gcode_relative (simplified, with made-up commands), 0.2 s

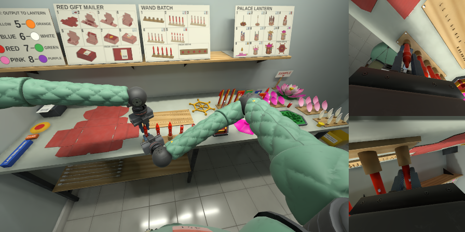R 593 84 72, 87 39 -31, -41 91 0, 18. L 598 86 128, 0 0 -100, 53 -85 0, 23. Base. Camera 146 -11 613, 74 -11 -67, -15 -99 0

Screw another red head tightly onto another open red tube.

T1 G91 G1 X0.0 Y0.0 Z0.0 A0.0 B0.0 C0.0 S0.0
T2 G91 G1 X0.2 Y-0.5 Z0.3 A0.1 B0.1 C-23.8 S20.9
